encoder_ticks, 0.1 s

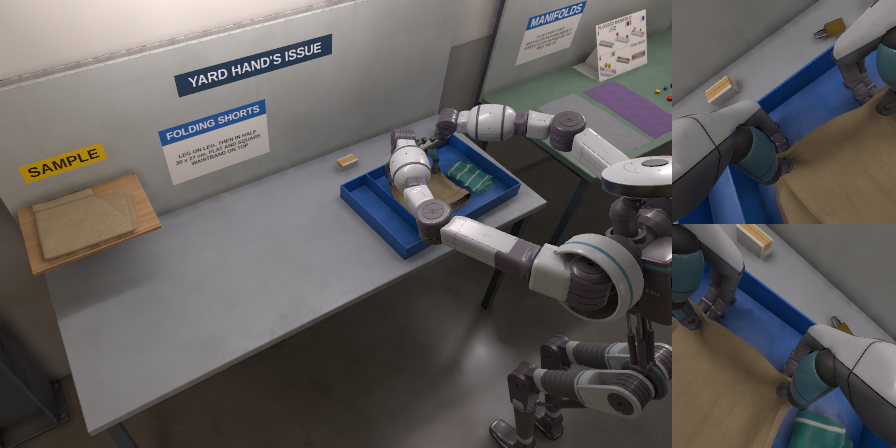R joints 118 20 -104 56 -89 68 -146, 921 -100 866, -43 0 -90, 90 5 -43, 3, tips 20 46 153, 25 69 154, 6 70 153. L joints 106 17 -76 51 70 -79 29, 933 79 869, -42 1 -91, -90 8 42, 4, tips 23 -47 152, 31 -71 154, 6 -71 153. Torso joints 419. Base. Camera -169 1273 2328, 54 -42 -73, -60 -80 2
3389,2278,869,2683,1040,2818,390,3,20,46,153,25,69,154,6,70,153,3258,2241,1178,2633,2845,1149,2381,4,23,-47,152,31,-71,154,6,-71,153,419,0,0,2048

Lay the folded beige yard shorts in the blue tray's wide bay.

3387,2275,869,2675,1041,2818,386,0,26,79,139,29,47,145,7,60,149,3258,2240,1178,2628,2845,1150,2378,0,26,-76,139,29,-51,145,6,-63,149,419,0,0,2048
